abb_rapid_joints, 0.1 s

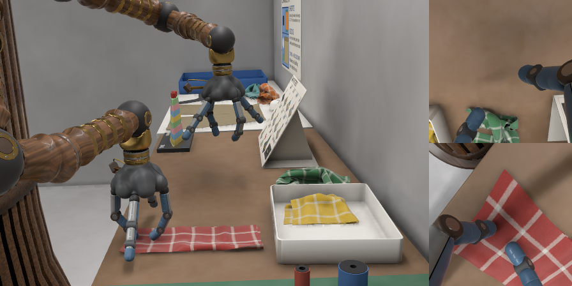R joints 73 49 -133 131 33 -92 74, 347 -148 19, 0 0 -100, 100 -1 0, 25, tips 0 -22 179, 146 0 157, 0 23 179, -146 0 158. L joints 61 76 -108 122 68 -82 15, 539 247 164, 1 -1 -100, -65 76 -1, 70, tips 0 45 179, 146 0 158, 0 -45 179, -146 0 157. Torso joints 459. Base. Camera 589 -1220 522, -6 97 -26, 100 5 -4
T_ROB_R: MoveAbsJ [73.1,49.2,-133.1,130.7,33.3,-91.8,73.9], vmax, fine, tool0;
T_ROB_R: g_MoveTo 24.9;
T_ROB_R: Set_thumb [0.0,-21.7,178.6];
T_ROB_R: Set_index [146.5,0.1,157.0];
T_ROB_R: Set_middle [0.1,22.8,178.7];
T_ROB_R: Set_ring [-145.8,-0.1,157.8];
T_ROB_L: MoveAbsJ [60.9,76.3,-108.2,121.8,68.2,-81.9,15.0], vmax, fine, tool0;
T_ROB_L: g_MoveTo 70.4;
T_ROB_L: Set_thumb [0.0,45.1,179.1];
T_ROB_L: Set_index [146.0,0.1,157.6];
T_ROB_L: Set_middle [-0.2,-44.9,179.0];
T_ROB_L: Set_ring [-146.3,-0.1,157.3];
Set_torso [459.3];
Set_base [0.0,0.0,0.0];

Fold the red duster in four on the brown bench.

T_ROB_R: MoveAbsJ [73.8,49.4,-135.0,131.5,32.3,-91.6,74.9], vmax, fine, tool0;
T_ROB_R: g_MoveTo 29.8;
T_ROB_R: Set_thumb [0.0,-26.8,180.8];
T_ROB_R: Set_index [146.4,0.1,157.1];
T_ROB_R: Set_middle [0.1,22.7,178.8];
T_ROB_R: Set_ring [-146.7,-0.2,157.2];
T_ROB_L: g_MoveTo 70.2;
T_ROB_L: Set_thumb [0.0,45.2,179.1];
T_ROB_L: Set_index [145.7,0.1,158.0];
T_ROB_L: Set_middle [-0.3,-45.0,178.9];
T_ROB_L: Set_ring [-146.3,-0.1,157.5];
Set_base [0.0,-0.1,0.0];
